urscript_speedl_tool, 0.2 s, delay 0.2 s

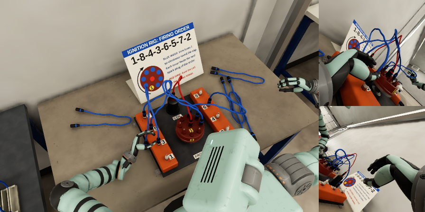R 507 818 644, -86 48 14, -48 -87 3, 22, tips 12 22 104, 20 57 105, 5 57 105. L -53 933 465, 98 -11 18, 20 20 -96, 22, tips 12 -22 104, 20 -56 105, 6 -57 105. Base. Camera 1052, -2 83 56, 100 3 0

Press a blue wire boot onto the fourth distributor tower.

speedl(in_tool([0.000, 0.000, 0.000, 0.00, 0.00, 0.00]), a=5) # right
rq_move(185) # right
set_thumb([0.000, 0.000, 0.000]) # right
set_index([0.000, 0.000, 0.000]) # right
set_middle([0.000, 0.000, 0.000]) # right
speedl(in_tool([-0.007, -0.035, -0.056, 0.46, -0.46, -0.28]), a=5) # left
rq_move(185) # left
set_thumb([0.000, 0.000, 0.000]) # left
set_index([0.000, 0.000, 0.000]) # left
set_middle([0.000, 0.000, 0.000]) # left
set_base([0.000, 0.000, 0.00])
